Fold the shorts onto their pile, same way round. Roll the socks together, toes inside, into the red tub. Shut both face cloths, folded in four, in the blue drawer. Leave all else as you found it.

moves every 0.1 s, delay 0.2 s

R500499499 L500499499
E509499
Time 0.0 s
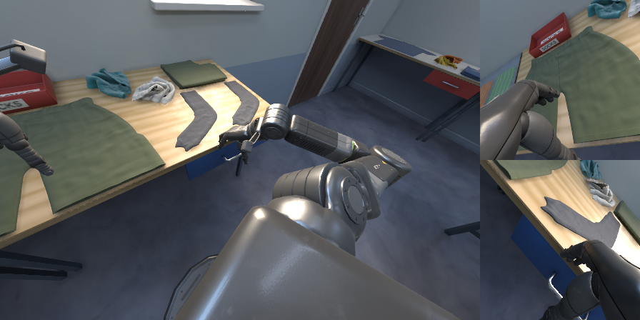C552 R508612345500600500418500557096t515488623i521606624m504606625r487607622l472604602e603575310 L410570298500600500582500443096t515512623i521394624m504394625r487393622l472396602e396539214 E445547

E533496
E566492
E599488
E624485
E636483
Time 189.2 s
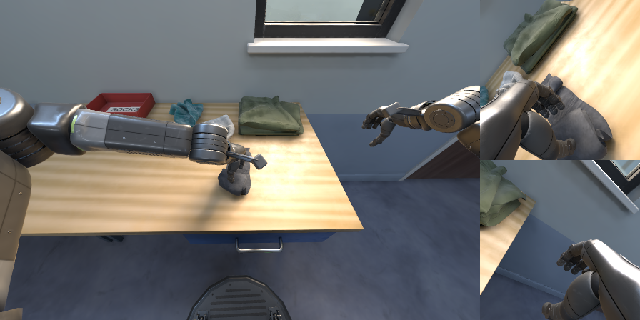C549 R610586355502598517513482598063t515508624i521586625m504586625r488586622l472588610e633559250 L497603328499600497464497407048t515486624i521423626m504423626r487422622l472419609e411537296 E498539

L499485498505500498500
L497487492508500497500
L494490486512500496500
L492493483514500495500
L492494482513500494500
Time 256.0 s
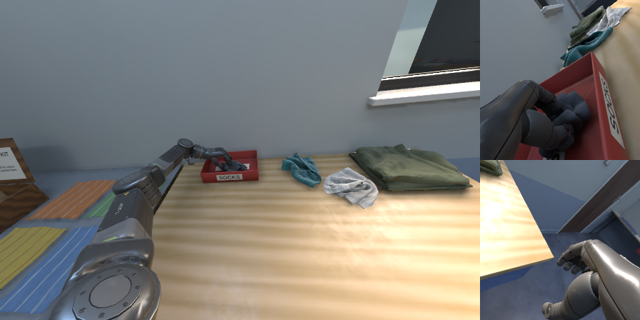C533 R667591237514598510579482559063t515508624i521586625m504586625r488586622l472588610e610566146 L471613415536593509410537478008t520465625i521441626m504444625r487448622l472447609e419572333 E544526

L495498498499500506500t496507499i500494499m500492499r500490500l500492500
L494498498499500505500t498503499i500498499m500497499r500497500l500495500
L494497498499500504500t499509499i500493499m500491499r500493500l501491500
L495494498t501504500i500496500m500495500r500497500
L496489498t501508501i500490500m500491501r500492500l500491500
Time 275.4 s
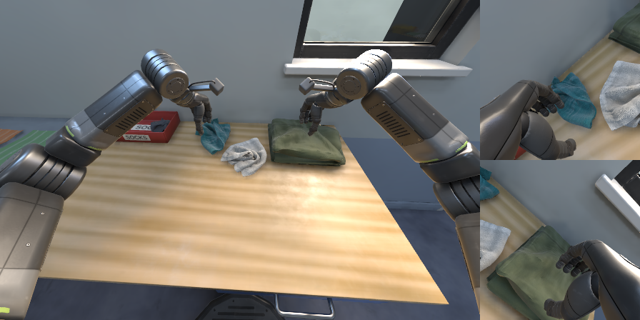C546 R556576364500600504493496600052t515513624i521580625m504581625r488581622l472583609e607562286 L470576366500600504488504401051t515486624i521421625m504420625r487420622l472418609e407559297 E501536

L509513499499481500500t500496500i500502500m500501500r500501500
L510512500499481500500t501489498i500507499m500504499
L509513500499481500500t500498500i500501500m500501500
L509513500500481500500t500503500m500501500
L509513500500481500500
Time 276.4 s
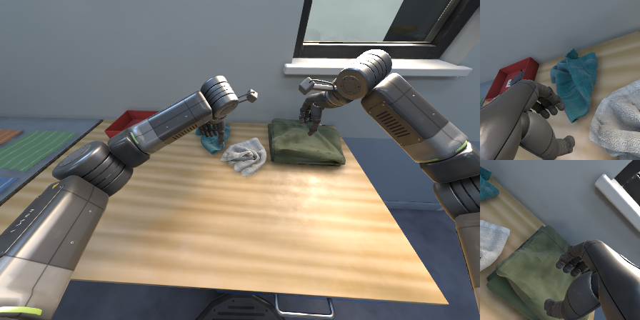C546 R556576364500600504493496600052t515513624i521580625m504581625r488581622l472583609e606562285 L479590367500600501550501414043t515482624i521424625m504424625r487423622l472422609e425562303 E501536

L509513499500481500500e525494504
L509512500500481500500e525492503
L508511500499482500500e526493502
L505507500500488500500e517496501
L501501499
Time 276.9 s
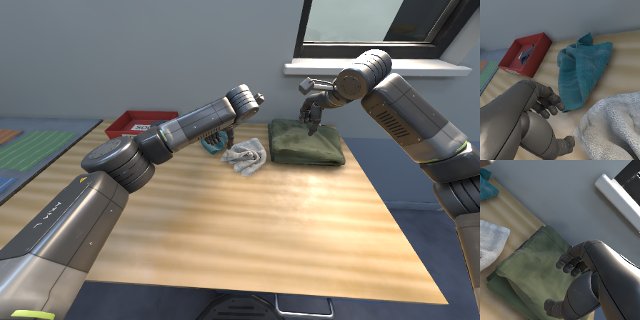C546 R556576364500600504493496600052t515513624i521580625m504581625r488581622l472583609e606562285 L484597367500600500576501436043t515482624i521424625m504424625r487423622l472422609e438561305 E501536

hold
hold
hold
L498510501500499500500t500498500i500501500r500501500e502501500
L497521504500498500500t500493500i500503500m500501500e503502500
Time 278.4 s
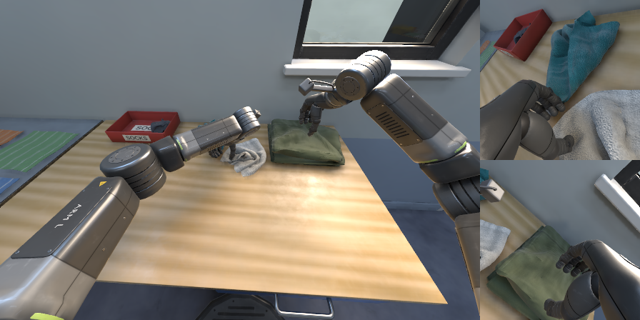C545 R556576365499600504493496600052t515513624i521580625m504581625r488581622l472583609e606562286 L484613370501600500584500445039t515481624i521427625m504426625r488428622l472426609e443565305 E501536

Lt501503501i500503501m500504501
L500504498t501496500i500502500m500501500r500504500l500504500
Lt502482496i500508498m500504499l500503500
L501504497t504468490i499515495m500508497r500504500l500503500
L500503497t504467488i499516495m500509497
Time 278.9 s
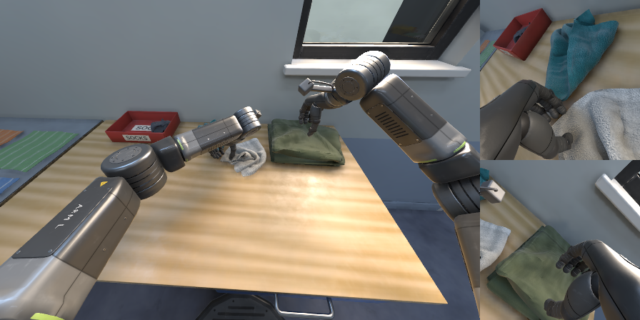C545 R556576365500600504493496600052t515513624i521580625m504581625r488581622l472583609e606562286 L485613370501600500584499445030t514476624i521432625m504431625r488433622l472431609e444565305 E501536

L500502498t503478491i499512496m500508498r500504500l500504500
L501500498t502484493i500512496m501507498r500504500l500504500
L501500497t502484493i500514496m501506499r500505500l500505500
L502501497t502483493m500506499l500504500
L502501497t502483492i499516495m500507499r500503500l500504500
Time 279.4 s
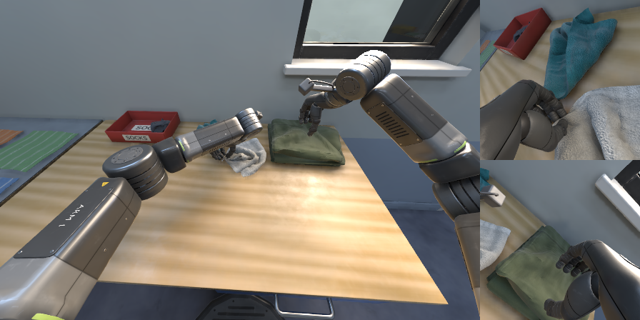C546 R556576364500600504493496600052t515513624i521580625m504581625r488581622l472583609e606562286 L486614369500600500584500446001t517456619i521440624m505439623r488439622l472437609e445566305 E501536

L502501497t502481491i499517494m500507498r500503500l500503500
L502501497i499518494m500507498r500503500l500503500
Lt502480490m500507497r500503500
Li499519493m500507497r500503500l501502500
Lt503479489m501508497l501502500
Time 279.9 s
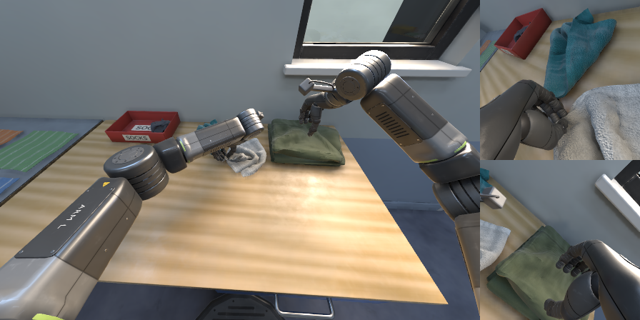C546 R556576364499600504493496600052t515513624i521580625m504581625r488581622l472583609e606562286 L486614368500600501584501446000t516455620i520440625m504442624r488443622l472442609e445566305 E501536

Li500520492
Lt503478489r500501500l500502500
hold
Lr500501500
Lm500508497
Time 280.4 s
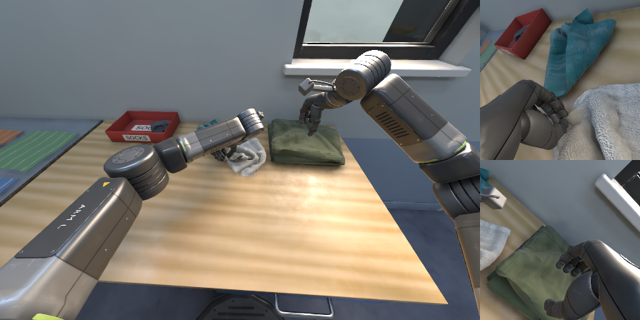C546 R556576365500600504493496600052t515513624i521580625m504581625r488581622l472583609e606562286 L487614368500600501584500445000t517455620i522441625m505443624r488446622l473445609e445566305 E501536

Lr500501500
L500498498t502478488l500501500
L500495498i498520492
L500491499
L499489499t502477488m500508496r500501500
L499488499i495518493
L498488498500501500500l500501500
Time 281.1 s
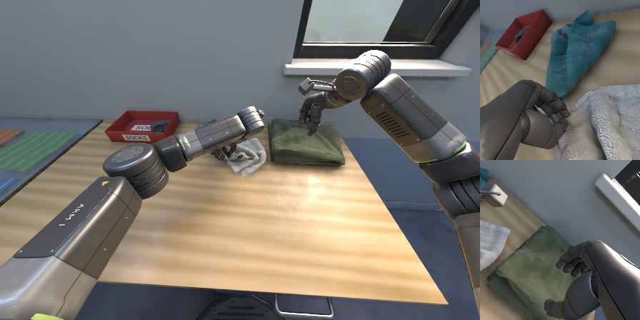C546 R556576364499600503493496600052t515513624i521580625m504581625r488581622l472583609e606562285 L487612368500600500584500445000t517455620i525444625m504444624r488447622l473446609e445565305 E501536

L498488499501507501500t503477488m501509496r500501500
L497488499502513502500i498520492
L496488500503517502500l500501500
L495488500503518501500r500501500e478492500
L493487501502518502500t505476487i500521491m501510496
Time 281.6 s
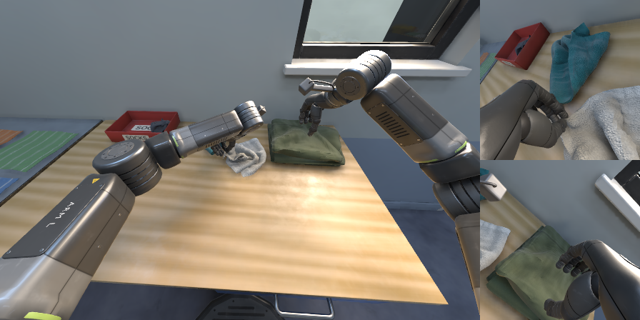C546 R556576364499600504493496600052t515513624i521580625m504581625r488581622l472583609e606562286 L486606368498600503574503433000t514454621i520443626m503444624r488449622l473447609e439562305 E501536

L491487501502517502500
L490487502503517502500l500501500
L488487502503517501500
L487486503503518501500r500501500
L486486503503518502500
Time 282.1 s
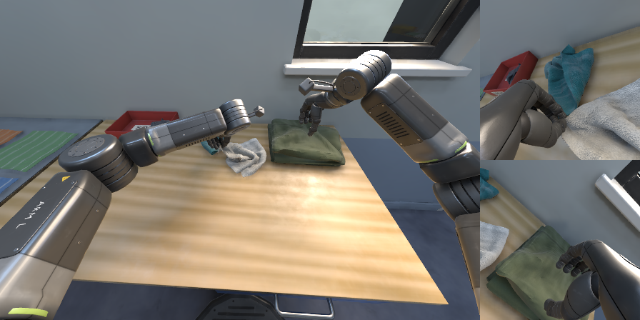C546 R556576364499600504493496600052t515513624i521580625m504581625r488581622l472583609e606562285 L482600369496600508553508416000t514454621i517442626m503445625r488450622l472448609e430559304 E501536

L486486503503517502500
L487487503502516501500
L491491502502510501500
L496495500501504500500
Le499497500
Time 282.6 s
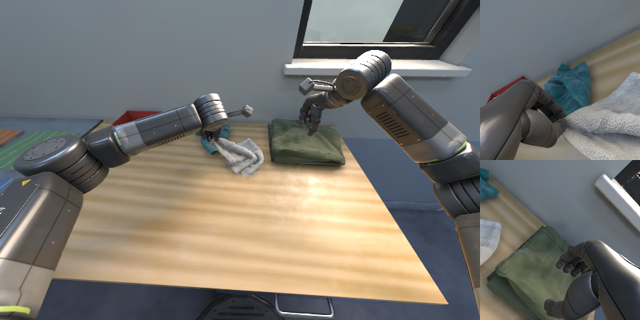C546 R556576364499600504493496600052t515513624i521580625m504581625r488581622l472583609e607562286 L476594372497599513525514404000t515454621i517442626m503445625r488450622l472448609e416557301 E501536

L500499499
hold
hold
hold
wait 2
R496500499500499500500 L494500493500501500500
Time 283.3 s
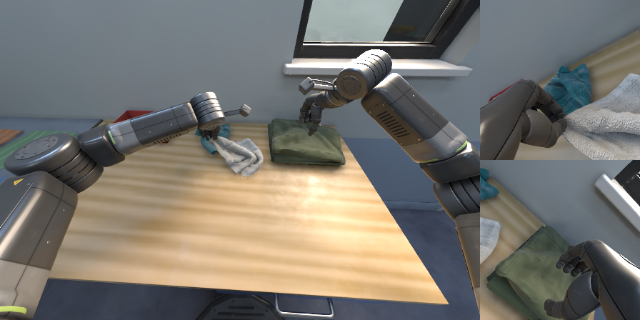C546 R556576364500600504493496600052t515513624i521580625m504581625r488581622l472583609e607562286 L476593372497599514524514404000t515454621i517442626m503445625r488451622l472448609e415555300 E501536

R492500499500497500500 L490501486
R488500499500496500500 L486502482501501500500
R488500500500496500500 L486501482
R489501500500496500500 L486501482500501500500
R490501500500496500500 L487502482500502500500
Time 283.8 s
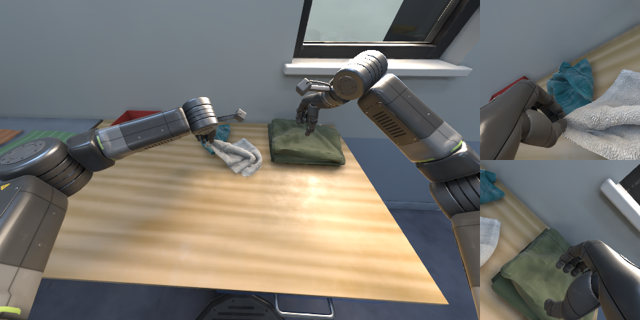C546 R553576364499600504489496599052t515513624i521580625m504581625r488581622l472583609e606562286 L472594366497599515523515404000t515454621i517442626m503445625r488451622l472448609e410556298 E501536

R490501499500497500500 L487502482
R490501499500497500500 L488502482500501500500
R490500499501496500500 L488501482500501500500e484498490
R490500500501496500500 L487501483
R490500500500496500500 L487501483501501501500
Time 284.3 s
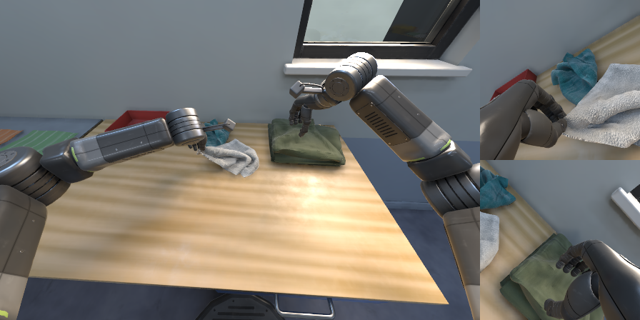C546 R547577365499600503482496598052t515513624i521580625m504581625r488581622l472583609e603563288 L465596357497599515520515403000t515454621i517442626m503445625r488451622l472448609e399558292 E501536

R490501500500496500500 L487502482
R490501499500496500500 L487501482500502500500
R489501499500497500500 L487501482
R490501499500497500500 L488501482500501500500
R490500500500496500500 L488502482500501500500
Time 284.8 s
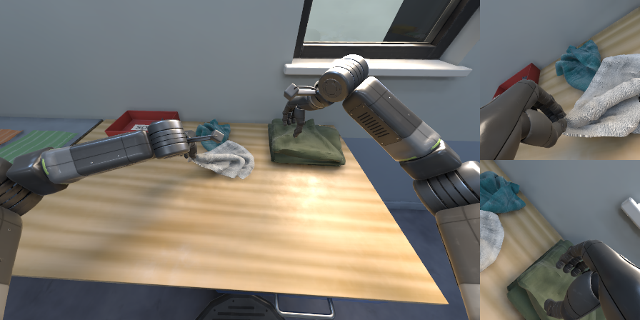C546 R543578365499600503476496597052t515513624i521580625m504581625r488581622l472583609e601563289 L459596349497599516518516403000t515454621i517442626m503445625r488451622l472448609e392558287 E501536

R490500500500496500500 L487502482500501500500
R490500500500496500500 L488501483500501500500
R491501499500497500500 L488501483501501501500
R492501499500497500500 L489501483501502501500
R494500499 L493501489500501500500
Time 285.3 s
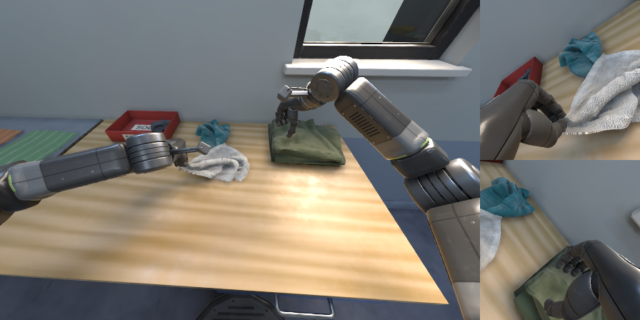C546 R537579366499600503470497595052t515513624i521580625m504581625r488581622l472583609e598564291 L453598341497599517516517403000t515454621i517442626m503445625r488451622l472448609e385559280 E501536

hold
L500499499
hold
hold
hold
hold
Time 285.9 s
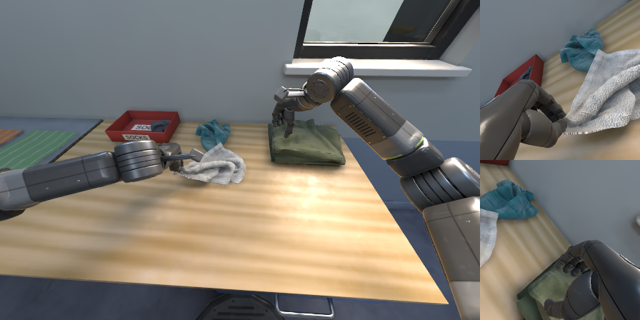C546 R536579366499600503468497595052t515513624i521580625m504581625r488581622l472583609e597564292 L450598337497599517515517403000t515454621i517442626m503445625r488451622l472448609e381559276 E501536

R501499499 L501498499
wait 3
B496500500
B483500500
B467501500
R501495493 B456502500
B456502500
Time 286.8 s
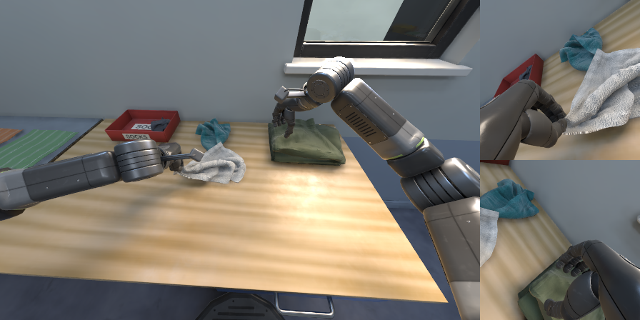C546 R536580365499600502468497595052t515513624i521580625m504581625r488581622l472583609e597564290 L450599336497599516515516403000t515454621i517442626m503445625r488451622l472448609e381559274 E501536

B463501500
B478500500
hold
hold
hold
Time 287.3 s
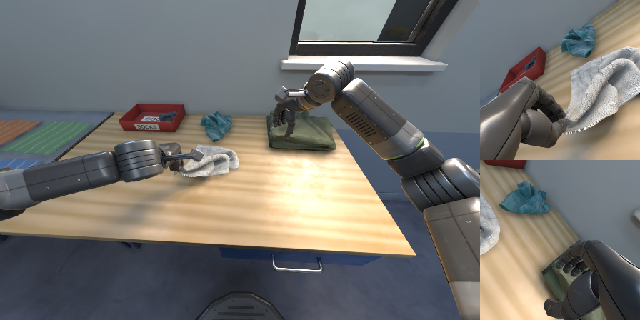C545 R536579366499600504468496595052t515513624i521580625m504581625r488581622l472583609e597564295 L450598338497598518515518403000t515454621i517442626m503445625r488451622l472448609e381559279 E501536

hold
hold
hold
hold
hold
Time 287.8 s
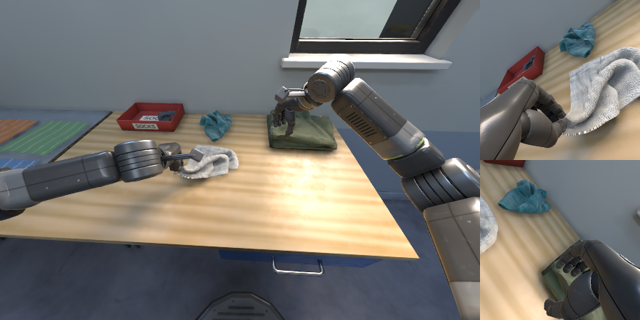C546 R536579365499600503468497595052t515513624i521580625m504581625r488581622l472583609e597564292 L450598337497599517515517403000t515454621i517442626m503445625r488451622l472448609e381559276 E501536

hold
hold
hold
L501498498
L502499498 B501502500
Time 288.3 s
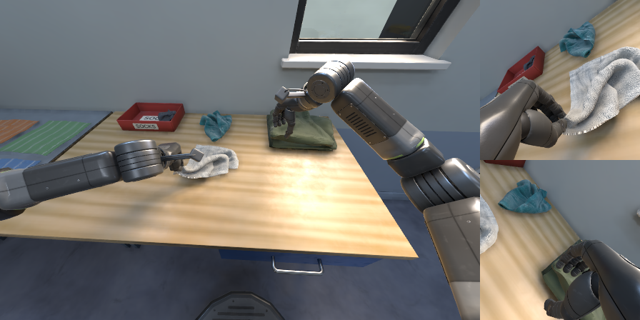C546 R536579365499600503468497595052t515513624i521580625m504581625r488581622l472583609e597564292 L450598337497599517515517403000t515454621i517442626m503445625r488451622l472448609e381559276 E501536

L504499498 B502503500
L504500497 B502504500
L506499496 B503506500
L508498495 B503507500
L508498495 B504508500
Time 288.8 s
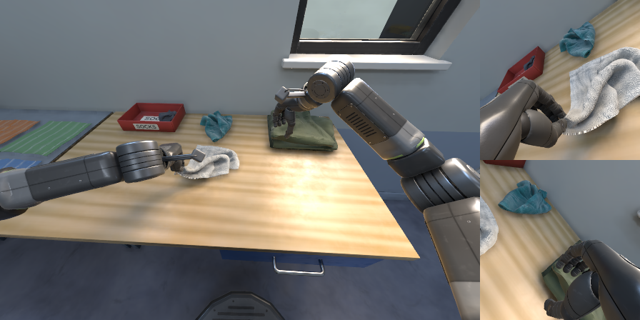C546 R536579366499600503468497595052t515513624i521580625m504581625r488581622l472583609e597564292 L452598337497599517515517403000t515454621i517442626m503445625r488451622l472448609e382559277 E501536

L509499494 B504509500
L511499493 B505510500
L511500493 B505510500
L512499493 B506511500
L513499493 B506512499
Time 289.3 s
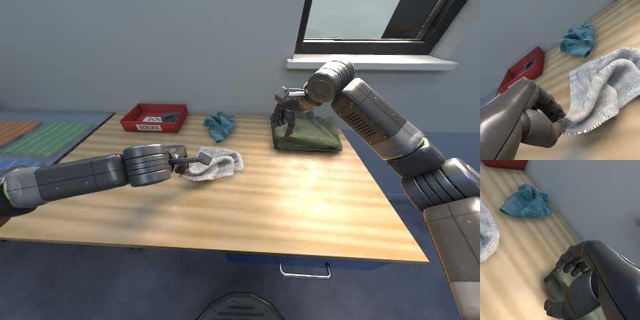C546 R536579365499600503468497595052t515513624i521580625m504581625r488581622l472583609e597564292 L456598334497599517515517403000t515454621i517442626m503445625r488451622l472448609e385560280 E501536

L513498492 B507513499
L514499491 B507514500
L514499491 B507514500
L515499491 B507515500
L516499491e514498512 B508515500
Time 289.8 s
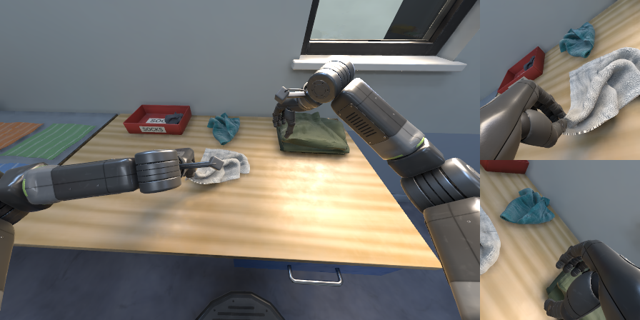C546 R536579365499600503468497595052t515513624i521580625m504581625r488581622l472583609e597564292 L462598331497599517515517403000t515454621i517442626m503445625r488451622l472448609e389561285 E501536

L516499490 B508515500
L515499491 B507515500
L517498490 B507515500
L516498490 B508515499
L515499491 B508514499
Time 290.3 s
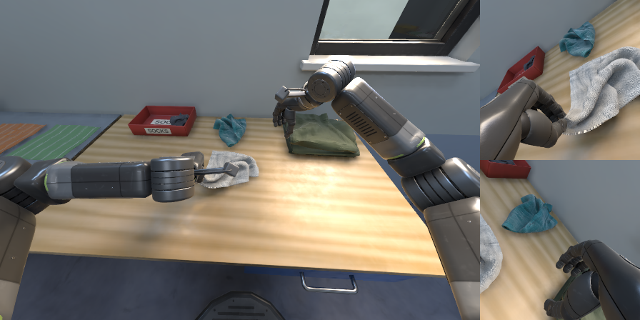C546 R536579365499600503468497595052t515513624i521580625m504581625r488581622l472583609e597564292 L470598326497599517515517403000t515454621i517442626m503445625r488451622l472448609e396560290 E501536

L514500492 B507514500
L515499492 B506514500
L514499491 B506513500
L513499492 B507512500
L512499492 B506512500
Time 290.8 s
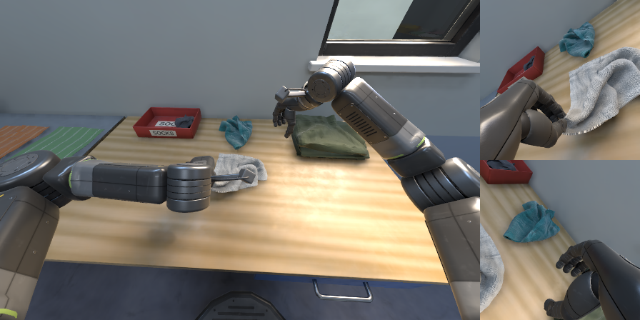C546 R536579365499600503468497595052t515513624i521580625m504581625r488581622l472583609e596564292 L479598322497599517515517403000t515454621i517442626m503445625r488451622l472448609e406562297 E501536

L512499493 B506512500
L510499493e513498505 B505510500
L510499494 B505509500
L510499494 B504508499
L508499495 B503507499
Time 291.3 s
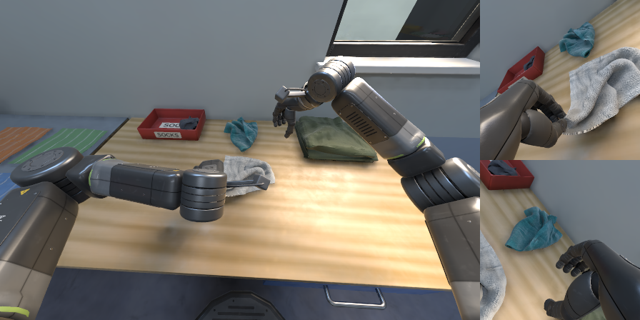C546 R536579365499600503468497595052t515513624i521580625m504581625r488581622l472583609e597564292 L484598319497599517515517403000t515454621i517442626m503445625r488451622l472448609e412562299 E501536

L506499496 B503506500
L505499496 B503505500
L503499497 B502504500
L502499498
B500501500
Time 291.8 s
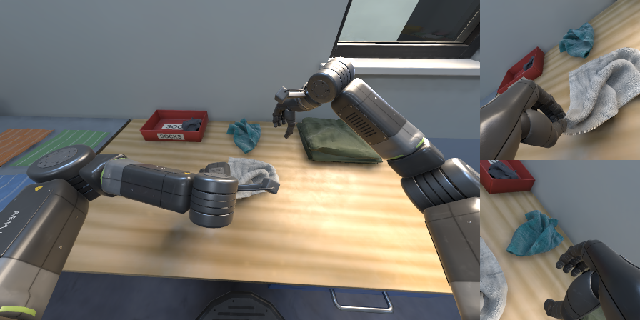C546 R536579365499600503468497595052t515513624i521580625m504581625r488581622l472583609e597564292 L488598317497599517515517403000t515454621i517442626m503445625r488451622l472448609e417563301 E501536

hold
hold
hold
R490503499500493500500t500504500i500496500m500496500r500496500l500494500
R480508498500485500500t500505500i500495500m500495500r500495500
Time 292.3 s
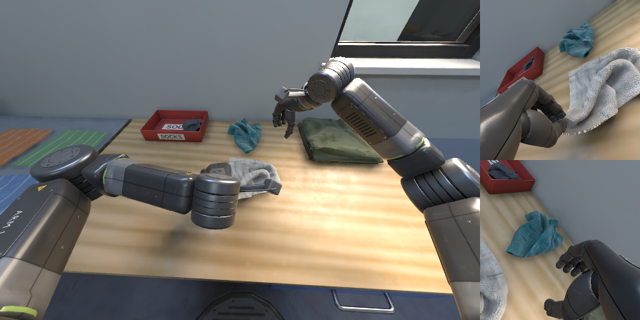C546 R536579365499600503468497595052t515513624i521580625m504581625r488581622l472583609e597564292 L489598317497599517515517403000t515454621i517442626m503445625r488451622l472448609e417563301 E501536

R474511497500481499500i500495500r500495500
R475510497500482499500t500502500i500499500m500499500r500496500
R474510497500482500500t501510499i500495499m500498500r500498500
R476510498500482500500t501500500i500499500m500500501
R475510498500481500500t501508499i500494499m500497500
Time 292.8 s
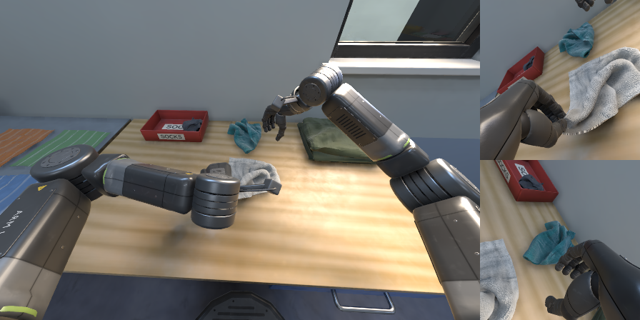C546 R527583365499600503447497585043t515518624i521575625m504576625r488576622l472577609e593566294 L489598317497599517515517403000t515454621i517442626m503445625r488451622l472448609e417563301 E501536

R475510498500481499500t500497501i500501501m500499500
R475510497500481499500
R475511497500482500500
R475511497499482500500
R476510498499482500500
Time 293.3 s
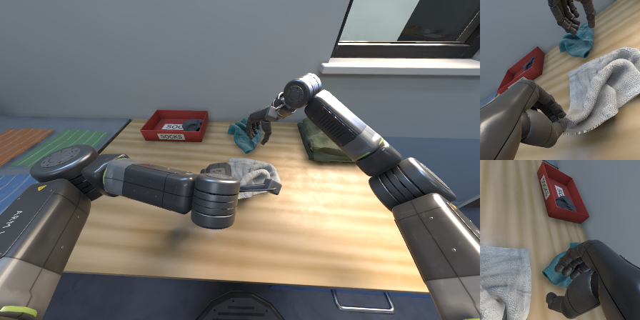C546 R514589364499600502422499563037t515521624i521573626m504574625r488575622l472577609e584569297 L489598317497599517515517403000t515454621i517442626m503445625r488451622l472448609e418563301 E501536

R476510498500481499500
R475510497500481500500
R475510497500481500500
R477509497500483500500
R485505498500489499500
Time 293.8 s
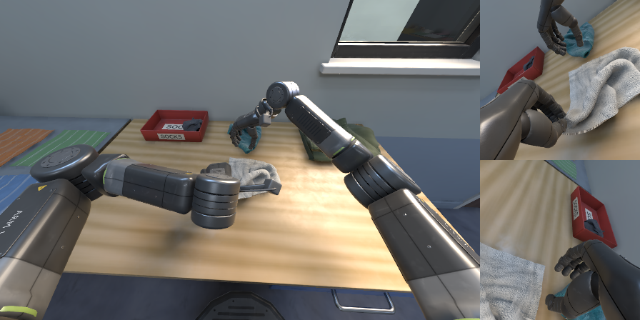C546 R502596363500600500406500534039t515520625i521573626m504574625r488575622l472577609e572570300 L489598316497599517515517403000t515454621i517442626m503445625r488451622l472448609e418563301 E501536

R495501499
hold
hold
hold
hold
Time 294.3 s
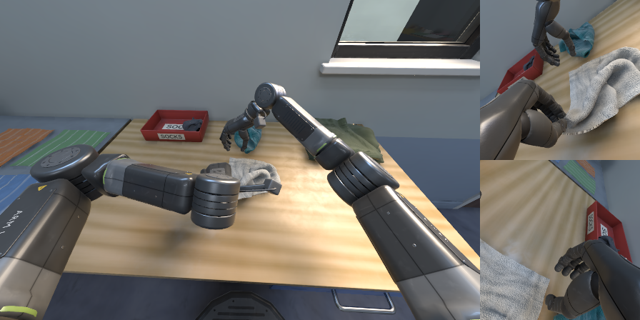C546 R495598363500600500402501518039t515520625i521573626m504574625r488575622l472577609e564569302 L489598316497599517515517403000t515454621i517442626m503445625r488451622l472448609e418563301 E501536

hold
R500499500
hold
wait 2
R499509498m500499500r500499500l500499500
R498520498
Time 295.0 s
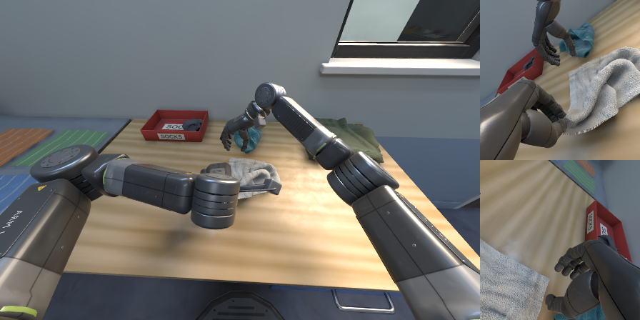C546 R495598363500600500402500519039t515520625i521573626m504574625r488575622l472577609e564569302 L489598316497599517515517403000t515454621i517442626m503445625r488451622l472448609e418563301 E501536

R498527497e501513497
R498525498e501511497
R499520498
R499515499
R500511499
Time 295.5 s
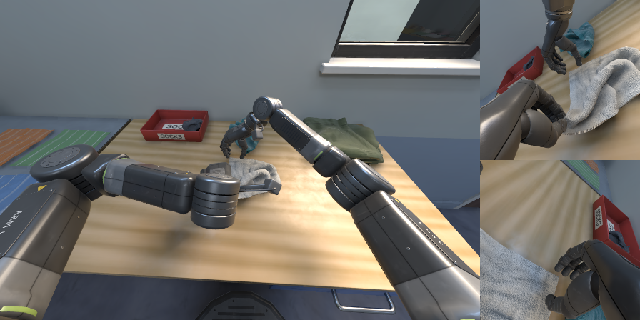C546 R494609362500600500402500518038t515520625i521573626m504573625r488574622l472576609e565573301 L489598316497599517515517403000t515454621i517442626m503445625r488451622l472448609e418563301 E501536

R500510499
hold
hold
R501503499m500501500
Rt500503499i500497499m500499500r500495500l500495500
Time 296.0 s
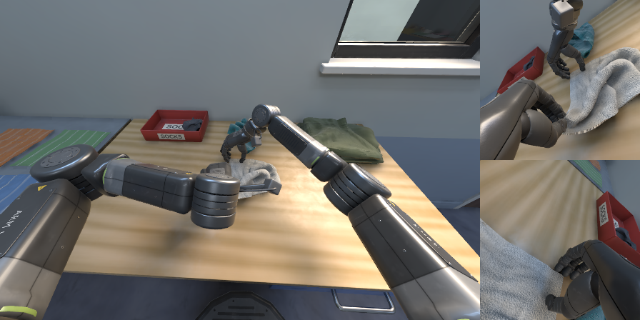C546 R494613363500600500402500518038t515520625i521573626m504573625r488574622l472576609e564576300 L489598317497599517515517403000t515454621i517442626m503445625r488451622l472448609e418563301 E501536

Rt500510499i500493499m500498500r500493500l500493500
R501502498t501517496i500490498m500496499
Rt501520495i500490498m500495499
R501502499t502524492i500487496m500492498r500497500l501497500
Rt501515495i500491497m500494499r500497500l500496500
Rt500506499i500495499m500496500r500496500l500496500
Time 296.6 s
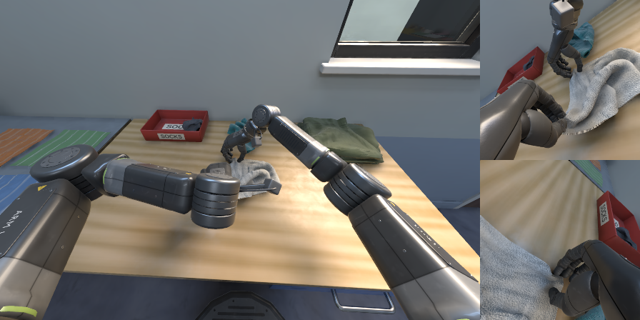C546 R494614363501600500402501518018t516534622i521564624m504569624r488567622l472570609e564577300 L489598317497599517515517403000t515454621i517442626m503445625r488451622l472448609e418563301 E501536

R501499498t500500501i500497500m500499501r500496500l500496500
Rt500501501i500495500m500498501
R502500498t500500501r500497500l500497500
Rt499498501i500497499r500497500l500497500
Rt500505499i499494499m500497500r500497500l500497500
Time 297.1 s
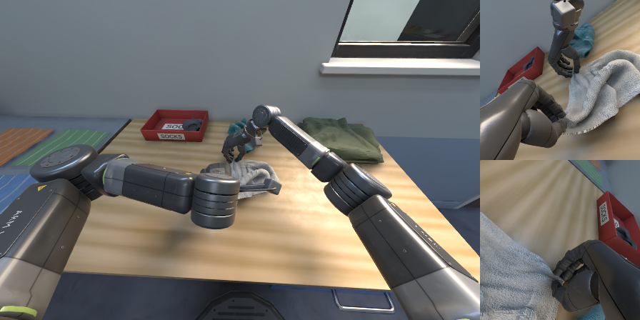C546 R494614363500600500402500518007t517541620i521561624m504564624r488562622l472564609e564577300 L489598316497599517515517403000t515454621i517442626m503445625r488451622l472448609e418563301 E501536

R502501499t500505499
Rt501513495i499489497m500495499
R502501499t502520491i500485495m500493498r500498500l500498500
R502501499t502521490i500484494m500492498
Rt502523489i499483493m500493497r500498500l500498500
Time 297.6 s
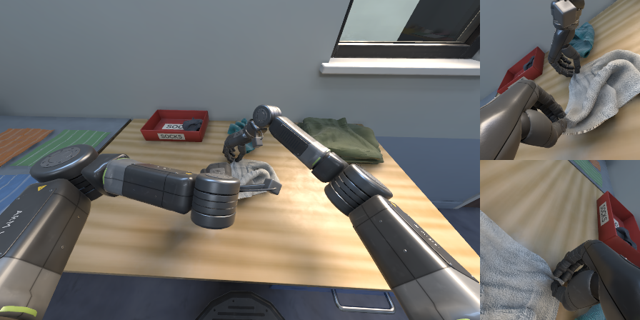C546 R495614363500600500402500518005t516541621i520560625m504562624r488559622l472561609e565577300 L489598317497599517515517403000t515454621i517442626m503445625r488451622l472448609e418563301 E501536

R502501499t502523488i499482493m500492497r500498500l500498500
Rt502524488r500498500
R503501499m501492497l500498500
Ri498481492r500498500
Rt502524488m501491497
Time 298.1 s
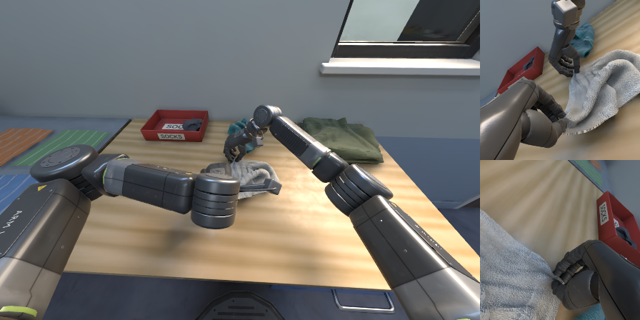C546 R495614363500600500402500518002t517543621i522559625m504559624r488556622l472558609e565577300 L489598317497599517515517403000t515454621i517442626m503445625r488451622l472448609e418563301 E501536

R501501498i498480492
Rl500499500
hold
Rt502525487m500491496r500499500
hold
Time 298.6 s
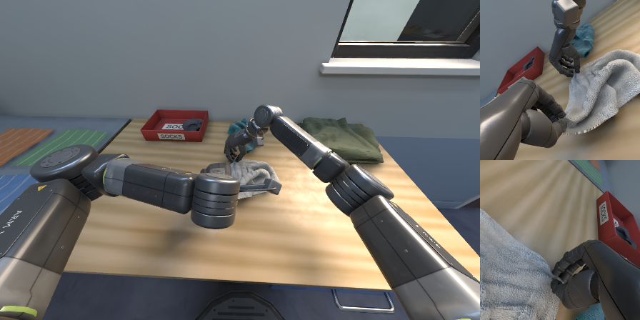C546 R496614362500600500402500519001t518543621i523559625m504559625r488554622l472556609e566577300 L489598317497599517515517403000t515454621i517442626m503445625r488451622l472448609e418563301 E501536

R501500499500500500500
R501497499500501501500i496480492 L500497499e499493500
R502493499l501499500 L500496499e498488500
R502490499500501501500m500490496 L499494499e497487500
R502487499501501501500i500479491 L498494499e496487500
R502486499501501501500t504526487r500499500 L498493499500501500500e496487499
R503484500500502501500 L498491499e495486499
